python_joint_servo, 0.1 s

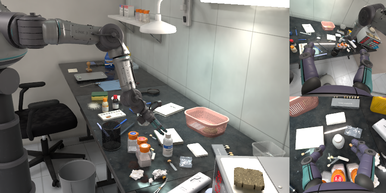R joints 87 39 -19 83 -7 35 123, 252 -524 870, 38 -55 -74, -83 -56 0, 50, tips 0 -30 96, 8 31 97, -8 31 97. L joints 116 30 67 143 13 32 26, 238 -69 1172, 29 -88 -38, -86 -41 30, 83, tips 0 50 96, 8 -49 97, -8 -49 97. Torso joints 454. Camera -661 -834 1354, 87 36 -35, 39 -92 1
right.servo_j([1.522, 0.677, -0.333, 1.447, -0.129, 0.615, 2.146])
right.gripper.move(0.050)
right.move_thumb(0.000, -0.030, 0.096)
right.move_index(0.008, 0.031, 0.097)
right.move_middle(-0.008, 0.031, 0.097)
left.servo_j([2.022, 0.532, 1.168, 2.493, 0.228, 0.558, 0.457])
left.gripper.move(0.083)
left.move_thumb(0.000, 0.050, 0.096)
left.move_index(0.008, -0.049, 0.097)
left.move_middle(-0.008, -0.049, 0.097)
torso.move(0.454)

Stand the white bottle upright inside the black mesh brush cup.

right.servo_j([1.442, 0.734, -0.245, 1.265, -0.219, 0.455, 2.181])
right.gripper.move(0.034)
right.move_thumb(0.000, -0.022, 0.096)
right.move_index(0.008, 0.024, 0.097)
right.move_middle(-0.008, 0.024, 0.097)
